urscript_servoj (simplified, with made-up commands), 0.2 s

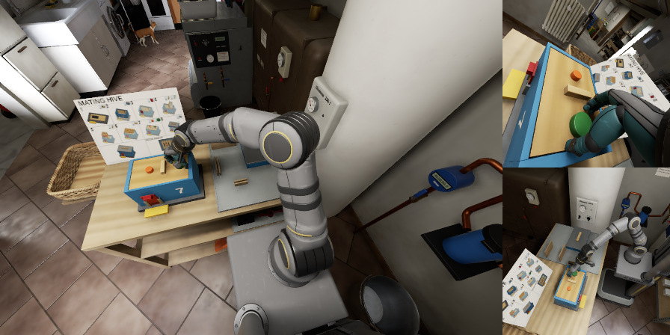R joints 0 29 41 99 -15 23 -9, 466 318 156, 0 0 -100, 62 78 0, 58, tips 13 4 104, 18 74 105, 4 77 105. Torso joints 533. Base. Camera 10 142 695, 56 -14 -82, -24 -97 0
servoj([0.0031, 0.5076, 0.7125, 1.7198, -0.2632, 0.4082, -0.1529])
rq_move(71)
set_thumb([0.013, 0.004, 0.104])
set_index([0.018, 0.074, 0.105])
set_middle([0.004, 0.077, 0.105])
set_torso([0.533])
set_base([0.000, 0.000, 0.0000])

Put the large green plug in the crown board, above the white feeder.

servoj([0.0061, 0.5032, 0.7168, 1.7171, -0.2596, 0.4174, -0.1545])
rq_move(68)
set_thumb([0.014, 0.003, 0.104])
set_index([0.018, 0.072, 0.105])
set_middle([0.004, 0.077, 0.106])
set_base([0.000, 0.000, 0.0001])
